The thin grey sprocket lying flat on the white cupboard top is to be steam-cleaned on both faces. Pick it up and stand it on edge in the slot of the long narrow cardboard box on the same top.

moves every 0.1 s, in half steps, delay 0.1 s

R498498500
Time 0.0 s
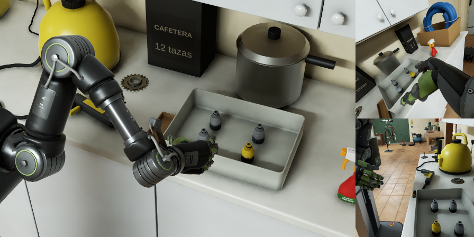C541 R510749509488546588599514505084t516498613i525600610m507602614r489602610l471598591e442688511

Ri499500500m500499500
Ri497500500m499483499r499492502l500498501
Ri494500500m499459487r498467499l501481506
R498500502m499451466r499446480l502457498
Ri495500499m500466462r500454457l503449477
Ri498500500r501476455l503464464
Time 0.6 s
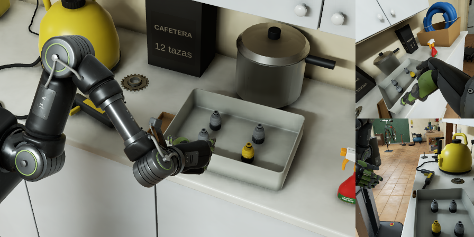C541 R510749509488546588599514506064t516498613i520600609m505557594r487559603l472568595e442688511

Ri498500500m501497487
Ri499500500m501498494l500500485
Rm500499495r500500497l500501494
R500500514499498496500t500506500i499495502
R504504532499494492500t500510497i499492500r500500499l500500498
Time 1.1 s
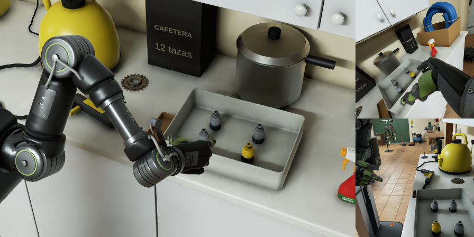C541 R510749510488546588599514506059t516499613i517599609m506550571r488546564l474544559e441688511

R508510557498492488500t500512494i500490496
R509514580498490484500t501512488i501490491
R503520596495488480500t502512486i502490488
R498524605495486476500t502511489i502490491
R490528608495486476500t500502500i500499500
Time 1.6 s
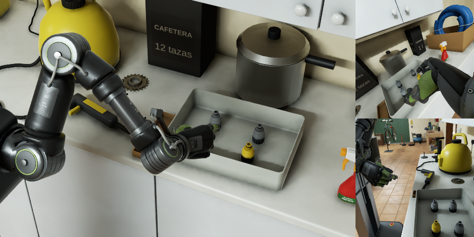C541 R512754530487550585599499516031t518518600i519581599m506550571r488546564l474544558e439690518

R484530605493486477500t501507499i501494499m500500498r500500498l500500498
R476532604491486477500t500502499i500499499m501500500r500500499l501500500
R470532605491488477500t501501497i501499497r500500501l500500501
R466536604489488477500t500498498i500500499m500500501r500500501l500500501e471508522
R461536602487488478500t500500499e480496499
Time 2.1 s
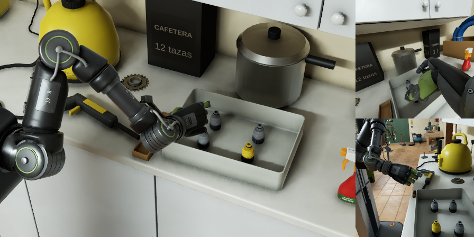C541 R506763558488560579594482529027t519521598i519579598m507550570r488546564l474544558e432694526

R459536598483488478500i500499500e488488487
R456536595481488478500e490490489
R452536593479486481500e495496495
R448536596477486481500e496500501
R448536594475486481500e497502504
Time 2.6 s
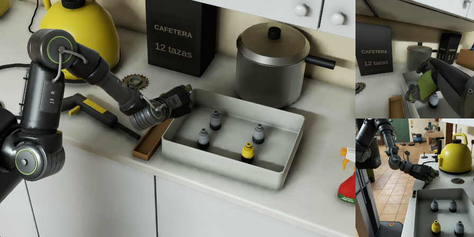C541 R497773580490573568586472542026t519522598i519578598m506550571r488546564l474544558e430693525

R444538592473486481500e497508510
R443538588472486484500e496512515
R441536589470484486500e495518523
R441536585468484488500e486524532
R441538585466484488500
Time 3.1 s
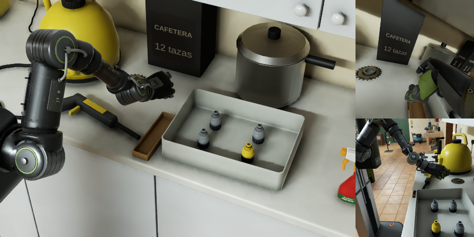C541 R481785605494590543574475562026t519522598i519578598m506550571r488546564l474544558e428697530

R444538580466482488500
R446536578466482488500
R448536576466482490500
R450538575467482492500
R457534570471484494500
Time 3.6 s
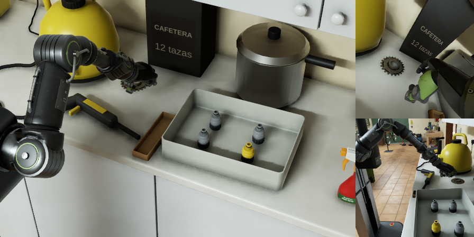C541 R467796626498599512561492579026t519522598i519578598m506550571r488546564l474544558e432708539

R464530563475486493500
R472526550483490496500
R479522537
R487512522
R493504509
